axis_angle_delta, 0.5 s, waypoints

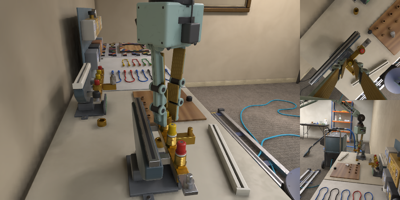R 1004 211 152, 0 0 -100, -81 -59 0, 30. Base. Camera 1117 659 379, -15 -91 -39, -99 16 1

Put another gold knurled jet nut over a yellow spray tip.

position: 0.2 0.1 -0.2; rotation: 0.00 0.00 -1.00 48.1; gripper: 2.1
base: 0.0 0.0 0.0
